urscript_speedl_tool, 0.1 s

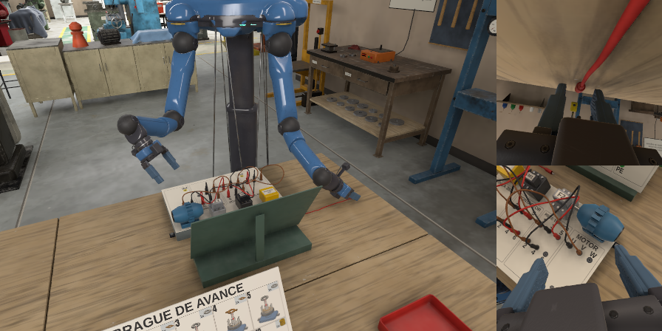R -317 631 1010, 57 79 -23, -37 0 -93, 94. L 439 823 1114, 73 61 31, -39 0 92, 36. Base. Camera 846, -1 51 86, 100 2 0

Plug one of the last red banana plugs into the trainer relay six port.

speedl(in_tool([0.000, 0.000, 0.000, 0.00, 0.00, 0.00]), a=5) # right
rq_move(0) # right
speedl(in_tool([0.007, 0.000, 0.007, 0.00, 0.00, 0.00]), a=5) # left
rq_move(157) # left
set_base([0.000, 0.000, 0.00])
